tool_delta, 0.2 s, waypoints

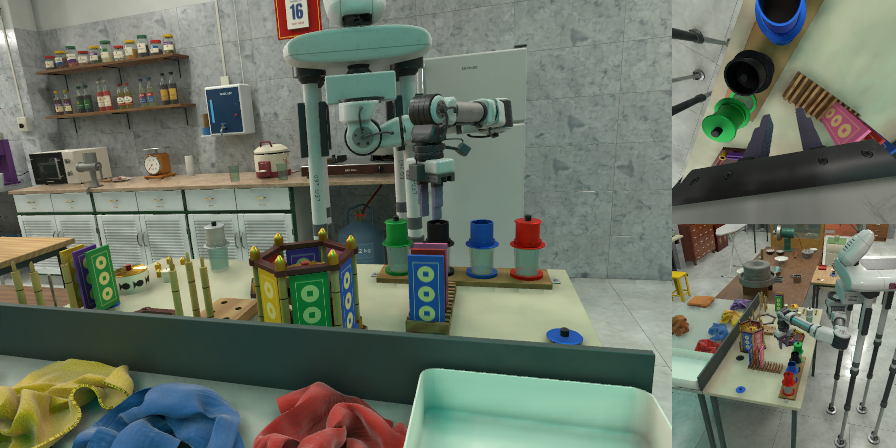R 196 231 997, 0 100 0, 46 0 -89, 33. Base. Camera 416, -2 24 97, 100 8 0

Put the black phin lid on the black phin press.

R458533494500500497500 B500500500
